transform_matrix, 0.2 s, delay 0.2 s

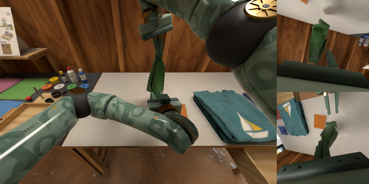R 602 -91 1171, 3 -32 -95, -15 94 -32, 2. L 504 -82 1022, 97 8 -25, -9 100 -2, 26. Base. Head 0 40. Camera 180 0 1313, 76 0 -65, 0 -100 0
right matrix: -0.988 -0.153 0.027 0.602 -0.153 0.936 -0.316 -0.091 0.023 -0.317 -0.948 1.171; gripper: 0.002
left matrix: -0.244 -0.092 0.966 0.504 -0.043 0.996 0.084 -0.082 -0.969 -0.021 -0.246 1.022; gripper: 0.026
base: 0.000 0.000 0.000
head: -0.001 0.701

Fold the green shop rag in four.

right matrix: -0.988 -0.152 0.027 0.602 -0.153 0.936 -0.316 -0.090 0.023 -0.317 -0.948 1.171; gripper: 0.003
left matrix: -0.246 -0.095 0.965 0.534 -0.044 0.995 0.086 -0.059 -0.968 -0.021 -0.249 1.017; gripper: 0.022
